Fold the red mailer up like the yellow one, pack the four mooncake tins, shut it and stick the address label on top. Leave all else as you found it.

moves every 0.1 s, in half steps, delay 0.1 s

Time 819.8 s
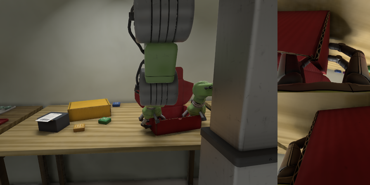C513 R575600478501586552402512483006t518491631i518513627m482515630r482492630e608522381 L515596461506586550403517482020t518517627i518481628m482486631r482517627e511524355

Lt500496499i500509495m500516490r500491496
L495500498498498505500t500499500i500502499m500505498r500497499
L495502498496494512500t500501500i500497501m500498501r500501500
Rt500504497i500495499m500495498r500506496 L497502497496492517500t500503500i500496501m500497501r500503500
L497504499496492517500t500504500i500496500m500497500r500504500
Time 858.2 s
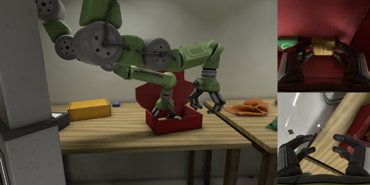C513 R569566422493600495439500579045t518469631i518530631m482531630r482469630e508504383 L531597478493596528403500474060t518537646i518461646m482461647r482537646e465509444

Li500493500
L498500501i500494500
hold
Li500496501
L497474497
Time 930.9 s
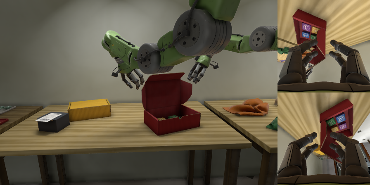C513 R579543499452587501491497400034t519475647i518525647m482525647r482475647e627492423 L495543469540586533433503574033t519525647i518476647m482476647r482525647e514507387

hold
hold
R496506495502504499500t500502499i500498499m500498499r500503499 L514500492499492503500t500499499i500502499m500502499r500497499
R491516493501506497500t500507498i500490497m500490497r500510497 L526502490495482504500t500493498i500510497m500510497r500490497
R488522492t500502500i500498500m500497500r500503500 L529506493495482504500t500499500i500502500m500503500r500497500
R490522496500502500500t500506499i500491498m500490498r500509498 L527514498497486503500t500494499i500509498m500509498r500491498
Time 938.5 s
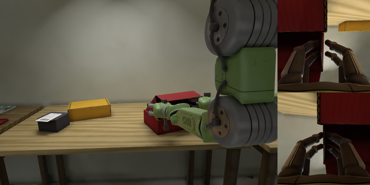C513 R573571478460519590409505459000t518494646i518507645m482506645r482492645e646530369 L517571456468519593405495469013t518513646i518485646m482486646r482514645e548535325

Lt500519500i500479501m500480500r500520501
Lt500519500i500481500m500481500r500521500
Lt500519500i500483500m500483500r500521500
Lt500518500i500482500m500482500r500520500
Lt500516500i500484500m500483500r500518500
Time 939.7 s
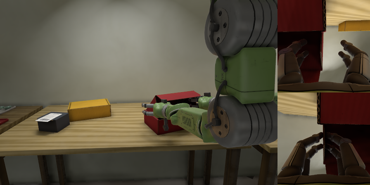C513 R573571478461520590409505459000t518494646i518507645m482506645r482492645e646530370 L517571456468519593405495469090t518553647i518447647m482447647r482553647e548535325

L514498460
L527496421499498498500
L531490399497494493500
L532484397493488488500
L533476403491484482500
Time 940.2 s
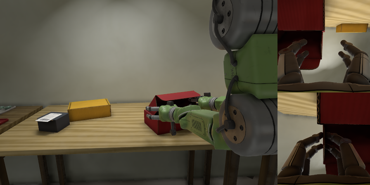C513 R573571478461519590409505459000t518494646i518507645m482506645r482492645e646530370 L523569436465524591407499464090t518553647i518447647m482447647r482553647e545529307

L532468414490482480500
L535452441489478477500
L539440469488476475500
L543436483485476474500
L543434489485476474500
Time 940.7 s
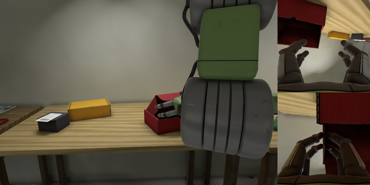C513 R573571478461519590409505459000t518494646i518507645m482505645r482491645e646530370 L532557421456542579417514446091t518553647i518447647m482447647r482553647e524523305

L538438498486476475500
L530444510486474475500
L520454524488474475500
L511462534488472475500
L507468540488472475500
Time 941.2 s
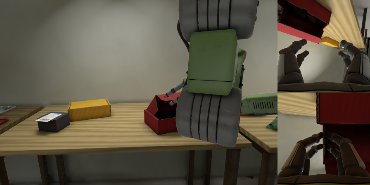C513 R573571478461519590409505459000t518494646i518507645m482505645r482491645e646530370 L539544425451562562437524426091t518553647i518447647m482447647r482553647e533530323

L504472543489472477500
L504472543489472477500
L504472542489472477500
Ri499484492m499476484r499511495 L501472540489474477500e538486601
L501472540489474477500e530478598
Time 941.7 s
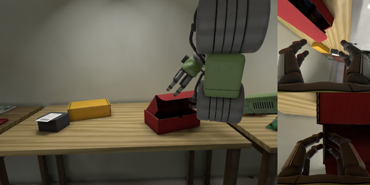C513 R573571479461520590409505459000t518494646i518507645m482505645r482491645e646530370 L540536437455580539467526409091t518553647i518447647m482447647r482553647e547530350

Re500502500 L501476540489474477500e520462587
L501484540489474477500
L502494538489474477500
L503504535488474475500
L504516533488474475500
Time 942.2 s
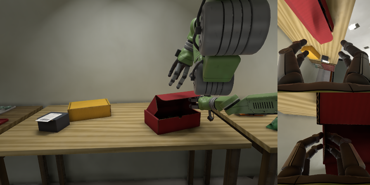C513 R573571479461520590409505459000t518494646i518507645m482505645r482491645e646530370 L540535448467592519496519402091t518553647i518447647m482447647r482553647e550518369

L504524533488476475500
L503528533490476474500
R499496498 L503528533490476474500
L503528533490476476500
L503530533490476476500
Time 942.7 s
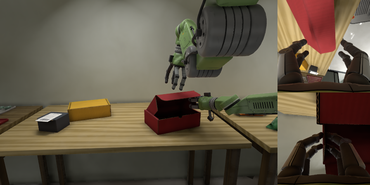C513 R573571479461520590409505459000t518494646i518507645m482505645r482491645e646530370 L542542456485599504520507402091t518553647i518447647m482447647r482553647e547509382

L503530533490476474500
L502528532490476476500
L501516519494484485500
hold
hold
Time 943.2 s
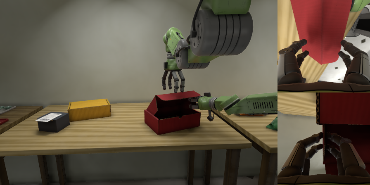C513 R573571479461520590409505459000t518494646i518507645m482505645r482491645e646530369 L542548463501600495536494407091t518553647i518447647m482447647r482553647e544504391

L500498496
Le498458494
hold
Ri499484493m499476484r499511495
R497494499 L499500498
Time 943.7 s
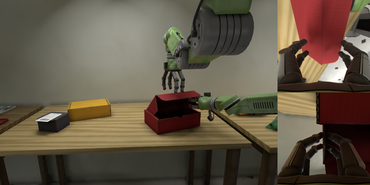C513 R573571479461520590409505459000t518494646i518507645m482505645r482491645e646530370 L542548463501600495536495407091t518553647i518447647m482447647r482553647e544505391

hold
hold
hold
Rt500508496i500491496m500486492r500506497 L503518501489500494500
Rt500501500i500499500m500499500r500501500 L503538503477500490500
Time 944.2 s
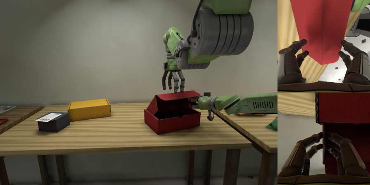C513 R573571478461519590409505459000t519494646i518507645m482505645r482491645e646530370 L543550463503600492536491407091t518553647i518447647m482447647r482553647e543504393

Rt500499500i500501500m500501500r500499500 L501546504472502490500e491472549
R503498492t500499500i500502500m500502500r500499500 L501542504477502490500e491472547
R517494457t500498499i500502499m500502499r500498499 L503524501487500494500
R534488424499500498500i500503500m500502500r500498500
R545486424495500487500t500491499i500508500m500509500r500492500
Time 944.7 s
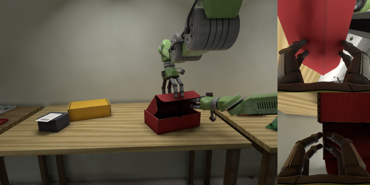C513 R577570471461520590409505459003t519490646i518510645m482508645r482488645e653528364 L543558464509596475534473410091t518554647i518447647m482447647r482554647e542498402

R547486445489500477500t500485500i500514501m500515501r500486501
R540488471484500472500t500482501i500518501m500520501r500481501 L500500496
R533490491483500468500t500482501i500520501m500521501r500479501 Li500502500
R529490502485500467500t500482501i500520501m500521501r500479501e497468493
R527492502483502468500t500485500i500516500m500516500r500484500e492480497 Lm500502500e500502500
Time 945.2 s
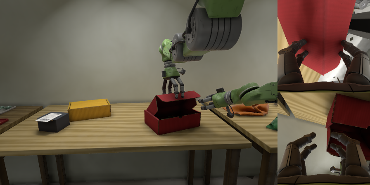C513 R588567463470544585413525457056t519464647i518536647m482535647r482461647e658516358 L543558463509596475534474410091t518554647i518447646m482447647r482554647e542499402

R527492502483502468500r500492500 Li500502500r500499500
R527492502482500466500m500505500r500498500e487490505
R527494502482500466500e486502508
R525490503483500468500e483506511
R526490505483500468500e479506517
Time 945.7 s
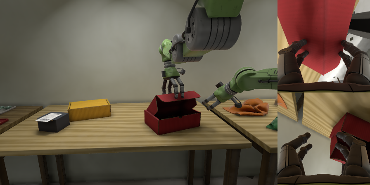C513 R595566464485562577422541452070t519457646i518543647m482542647r482457647e655514359 L543558463509596475534474410091t518554647i518447646m482447647r482553647e542499402

R526494507480500467500e477508522
R525492509480500467500e470510527
R521492515481498469500e466512533
R514492531482494471500e457512543 Li500502501
R507492549479488474500
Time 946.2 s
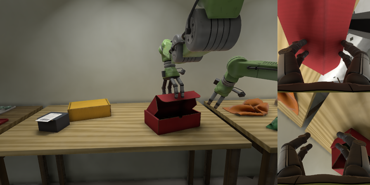C513 R602565469504576565438553442070t519457646i518543647m482543647r482457647e647516367 L543558463509597475534474410091t518554647i518447646m482447647r482553647e542500402

R492492572477480481500
R480492590478474489500
R475492598480472493500
R475492600478472494500
R475492598478472494500
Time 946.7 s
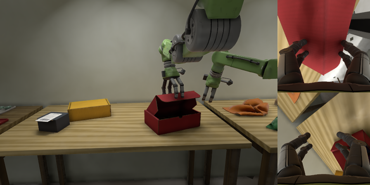C513 R597564493500588548461544419070t519457646i518543647m482543647r482457647e631515393 L543558463509597476534474410091t518554647i518447647m482447647r482553647e542500401

R474490597479470496500 Lm500500501
R475492588480470497500 Li500501500m500499500
R475496572482472498500 Lm500499500
R477502535484470502500 Lt500499500m500500499
R480510497483470507500
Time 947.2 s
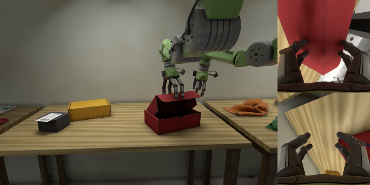C513 R590564513491595529487528405070t519457646i518543647m482543647r482457647e622505421 L543558464509597475534474410090t518554647i518448647m482447647r482553647e542500401

R484518470483470511500 Lt500498499
R483520457484470513500 Li500500499
R483522451484472513500 Lm500500501
R483522453482472514500 Lt500501501
R485524452482470514500
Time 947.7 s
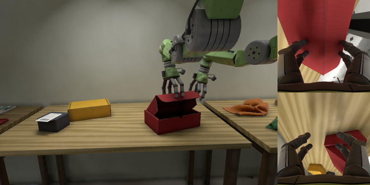C513 R585570502475596508512512401070t519457646i518543647m482543647r482457647e624505423 L543558463509596475534474410090t518552646i518447646m482446647r482553647e542500401

R483524453482470514500 Lt500501500
R483522451482470514500 Li500501501
R484520455484472513500
R491512471490484508500 Li500500501
hold
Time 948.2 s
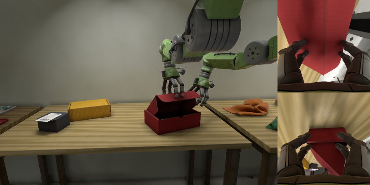C513 R581575491465593487535500406070t519457646i518543647m482543647r482457647e624505425 L543558463509597475534474410090t518553646i518447647m482447647r482553647e542500401

Lm500501499
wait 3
R501500497
R500502496 Lm500500501
hold
hold
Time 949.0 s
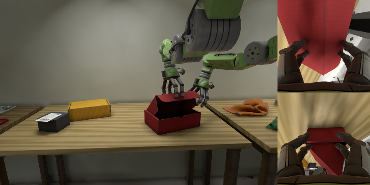C513 R581576490465593487535500406070t519457646i518543647m482543647r482457647e624505425 L543558463509596475534474410091t518553646i518447647m482447647r482553647e542500401

hold
R490510491 Li500501500
R481522486
R484524487
R489520494
R496520495 L500504494512500504500
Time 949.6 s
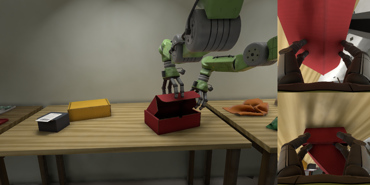C513 R578580488465593487535500406070t519457646i518543647m482543647r482457647e623507424 L543558463509597475534474410090t518553646i518447647m482447647r482553647e542500401

R499520496 L503508490525502509500
R500522494 L503510490531500513500
Rr500499500 L500512494533500513500
Rm500497501r500499500 L496522501528500510500
L495534509523500508500t500500501
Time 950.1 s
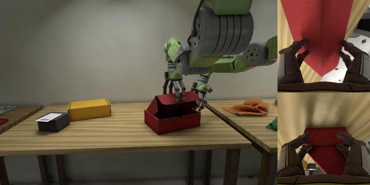C513 R577581489464592487535500406070t519457646i518543647m482544646r482457646e623507426 L544561462500600499535499406090t518553646i518447647m482447647r482553647e545513386

L493540516515500505500
Rm500497502 L493540516t500499501i500499500
Rm500496502r500499501 L492534518492500497500
L492526518484500493500t500498500r500498500
Rm500496502 L494516513487500494500i500501500
